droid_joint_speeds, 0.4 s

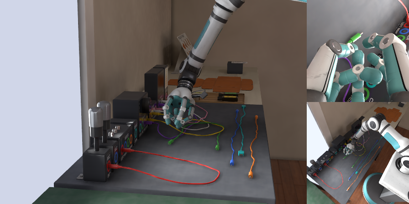R joints 13 67 84 -117 -51 110, 652 40 61, 14 68 -72, 98 2 21, 20, tips 0 -14 146, 25 -8 146, 15 21 147, 8 -11 124, 20 7 93. Torso joints 813. Base. Camera 407 1730 519, 18 -96 -21, -98 -19 0

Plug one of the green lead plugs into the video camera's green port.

[0.00, 0.00, 0.00, 0.00, 0.00, 0.00, 0.79, 0.000, 0.065, -0.080, 0.000, 0.000, 0.000, 0.000, 0.000, 0.000, 0.003, -0.004, -0.024, 0.000, 0.000, 0.000, 0.000, 0.000, 0.000, 0.000]
